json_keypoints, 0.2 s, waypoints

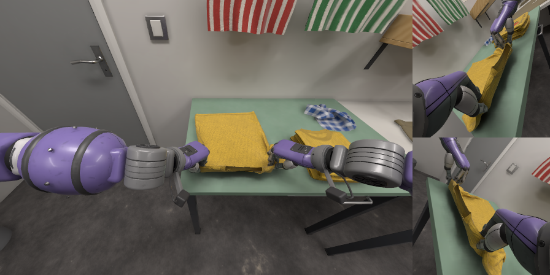R 445 -219 847, 21 4 -98, 74 64 19, 0, tips 13 42 124, 22 50 126, 4 51 127, -13 47 122. L 440 21 846, 21 -4 -98, -74 64 -19, 0, tips 16 -39 125, 22 -50 125, 7 -51 126, -12 -47 122. Base. Head 0 45. Camera 190 0 1231, 71 0 -71, 0 -100 0
{"right": {"points": [420.2, -224.5, 963.8, 438.0, -225.7, 844.7, 452.8, -212.9, 848.5], "thumb": [12.5, 42.4, 124.5], "index": [21.9, 50.2, 125.6], "middle": [3.8, 50.9, 127.1], "ring": [-12.6, 47.1, 122.0]}, "left": {"points": [415.0, 26.3, 963.1, 432.5, 27.4, 844.0, 447.3, 14.5, 847.7], "thumb": [15.8, -38.7, 124.8], "index": [21.6, -49.5, 125.4], "middle": [6.6, -50.7, 126.1], "ring": [-12.3, -47.2, 121.8]}, "base": [0.0, 0.0, 0.000], "head": [-0.001, 0.784]}

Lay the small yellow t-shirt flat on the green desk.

{"right": {"points": [413.3, -225.4, 955.1, 428.6, -226.2, 835.7, 443.7, -213.6, 839.2], "thumb": [19.8, 77.5, 104.9], "index": [18.0, 28.1, 114.8], "middle": [5.1, 37.0, 119.4]}, "left": {"points": [408.1, 26.7, 954.8, 423.2, 27.1, 835.4, 438.3, 14.4, 838.9], "thumb": [19.9, -75.0, 106.0], "index": [18.3, -27.3, 114.5], "middle": [5.2, -39.4, 120.2], "ring": [-12.2, -47.6, 121.8]}}
